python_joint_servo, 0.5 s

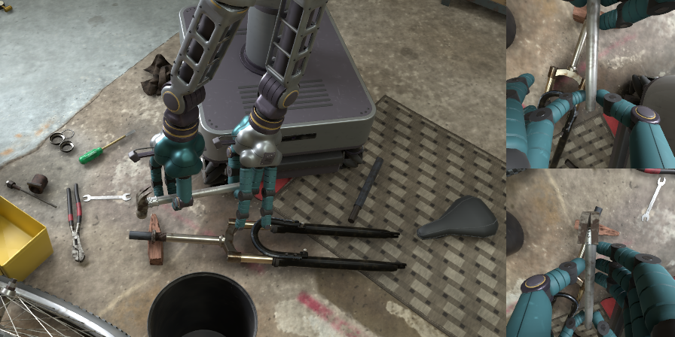R joints 5 105 -38 85 143 17 32, 469 -365 217, 5 -10 -99, -98 -18 -3, 16, tips 0 -25 232, 37 21 234, 0 20 234, -37 19 235. L joints -24 117 -13 72 149 11 -111, 445 -191 196, 5 -26 -97, -99 -17 -1, 13, tips 0 23 231, 37 -124 232, 0 -19 233, -37 -135 229. Torso joints 16. Camera 1372 -421 1402, -62 18 -76, 20 98 7
right.servo_j([0.083, 1.830, -0.657, 1.482, 2.496, 0.299, 0.553])
right.gripper.move(0.016)
right.move_thumb(0.000, -0.025, 0.232)
right.move_index(0.037, 0.021, 0.234)
right.move_middle(0.000, 0.020, 0.234)
right.move_ring(-0.037, 0.019, 0.235)
left.servo_j([-0.417, 2.040, -0.223, 1.251, 2.605, 0.186, -1.937])
left.gripper.move(0.013)
left.move_thumb(0.000, 0.023, 0.231)
left.move_index(0.037, -0.124, 0.232)
left.move_middle(0.000, -0.019, 0.233)
left.move_ring(-0.037, -0.135, 0.229)
torso.move(0.016)

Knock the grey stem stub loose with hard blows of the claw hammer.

right.servo_j([0.077, 1.830, -0.662, 1.489, 2.502, 0.302, 0.552])
right.gripper.move(0.001)
right.move_thumb(0.000, -0.007, 0.225)
right.move_index(0.037, 0.011, 0.230)
right.move_middle(0.000, 0.012, 0.231)
right.move_ring(-0.037, 0.008, 0.231)
left.servo_j([-0.415, 2.041, -0.223, 1.249, 2.604, 0.182, -1.937])
left.gripper.move(0.020)
left.move_thumb(0.000, 0.027, 0.231)
left.move_index(0.037, -0.128, 0.230)
left.move_middle(0.000, -0.024, 0.234)
left.move_ring(-0.037, -0.138, 0.227)
